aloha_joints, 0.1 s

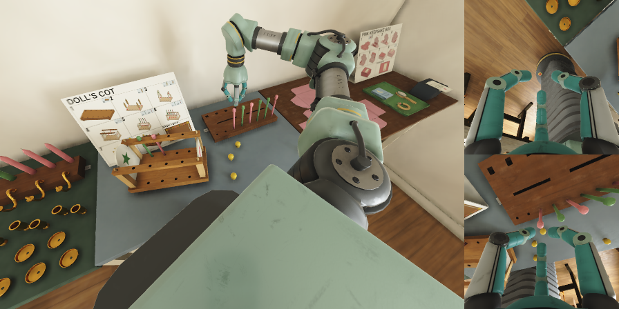R joints 97 69 -93 90 -125 113 -37, 471 -478 201, 0 0 -100, -94 -34 0, 25, tips 0 -20 146, 18 10 146, -18 10 146. L joints 109 74 -80 124 -124 142 -37, 339 367 321, 0 0 -100, 81 -58 0, 38, tips 0 27 146, 24 -14 147, -23 -14 147. Torso joints 364. Base. Head -46 54. Camera 75 -53 609, 40 -42 -81, -72 -70 0
[1.895, 1.294, -1.393, 2.163, -2.171, 2.471, -0.640, 0.27, 0.000, 0.027, 0.146, 0.024, -0.014, 0.147, -0.023, -0.014, 0.147, 1.684, 1.208, -1.628, 1.568, -2.182, 1.979, -0.640, 0.18, 0.000, -0.020, 0.146, 0.018, 0.010, 0.146, -0.018, 0.010, 0.146, 0.364, 0.000, 0.000, 0.000, -0.799, 0.948]

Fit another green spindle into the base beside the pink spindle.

[1.894, 1.293, -1.394, 2.162, -2.172, 2.470, -0.641, 0.27, 0.000, 0.028, 0.147, 0.024, -0.014, 0.147, -0.023, -0.014, 0.147, 1.681, 1.257, -1.641, 1.517, -2.185, 1.963, -0.732, 0.18, 0.000, -0.020, 0.146, 0.017, 0.010, 0.146, -0.018, 0.010, 0.146, 0.364, 0.000, 0.000, 0.000, -0.798, 0.948]
